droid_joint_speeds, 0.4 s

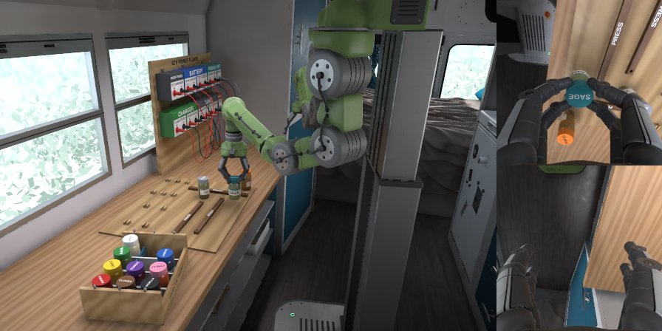R joints 80 -16 74 60 107 162 26, 151 -595 169, 0 0 -100, 100 2 0, 126, tips 18 -74 147, 18 74 147, -18 74 147, -18 -74 147. L joints -45 -7 58 60 122 145 -9, 385 -110 116, 0 0 -100, 100 6 0, 19, tips 19 18 146, 18 -17 146, -18 -17 146, -18 17 146. Torso joints 707. Base. Camera 169 1059 634, 13 -92 -37, -99 -14 0

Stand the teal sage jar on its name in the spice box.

[0.00, 0.00, 0.00, 0.00, 0.00, 0.00, 0.00, 0.00, 0.000, 0.000, 0.000, 0.000, 0.000, 0.000, 0.000, 0.000, 0.000, 0.000, 0.000, 0.000, 0.40, -0.39, 0.87, -0.28, -0.39, 0.47, -0.79, 0.97, 0.001, -0.011, -0.007, 0.000, 0.014, -0.008, 0.000, 0.016, -0.009, 0.000, -0.014, -0.008, 0.000, 0.000, 0.000, 0.000]
